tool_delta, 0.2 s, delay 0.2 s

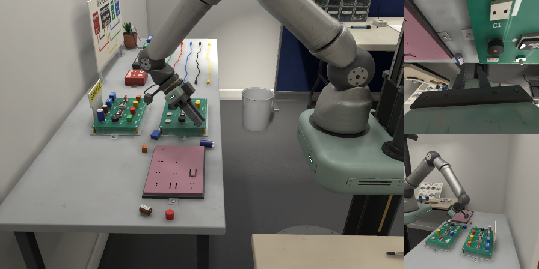R -9 498 943, 61 76 -23, 16 17 97, 26. Base. Camera 559, 0 50 87, 100 0 0

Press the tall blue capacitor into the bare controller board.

R500467528505500500500 B500500500
